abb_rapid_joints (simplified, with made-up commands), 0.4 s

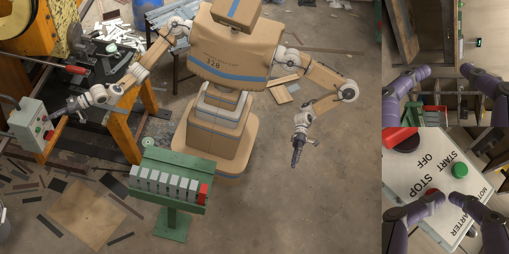R joints 63 22 -9 57 34 -42 -39, 689 -609 315, 70 -69 -19, 58 39 72, 3, tips 0 -8 144, 0 12 146. L joints 33 83 -89 131 69 -25 -134, 447 433 201, 100 4 -6, 6 -1 100, 36, tips 0 26 146, 0 -26 146. Torso joints 322. Base. Camera 1386 203 1655, -54 -15 -83, -33 94 5
T_ROB_R: MoveAbsJ [63.1,21.7,-9.3,56.9,33.5,-42.2,-39.3], v10, fine, tool0;
T_ROB_R: g_MoveTo 2.9;
T_ROB_R: Set_thumb [0.0,-8.0,144.1];
T_ROB_R: Set_index [0.0,11.5,146.4];
T_ROB_L: MoveAbsJ [32.5,83.2,-88.6,130.6,68.9,-24.5,-134.2], v10, fine, tool0;
T_ROB_L: g_MoveTo 35.7;
T_ROB_L: Set_thumb [0.0,26.3,146.1];
T_ROB_L: Set_index [0.0,-26.0,146.1];
Set_torso [321.7];
Set_base [0.0,0.0,0.0];

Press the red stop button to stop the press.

T_ROB_R: MoveAbsJ [60.5,20.5,-12.8,63.7,40.8,-46.1,-42.7], v80, fine, tool0;
T_ROB_R: g_MoveTo 52.7;
T_ROB_R: Set_thumb [0.0,-44.2,145.7];
T_ROB_R: Set_index [0.0,26.1,146.4];
T_ROB_L: MoveAbsJ [32.5,83.3,-88.6,130.5,68.9,-24.4,-134.1], v10, fine, tool0;
T_ROB_L: g_MoveTo 35.8;
T_ROB_L: Set_thumb [0.0,26.4,146.1];
T_ROB_L: Set_index [0.0,-25.9,146.1];
Set_base [0.0,-0.1,0.0];
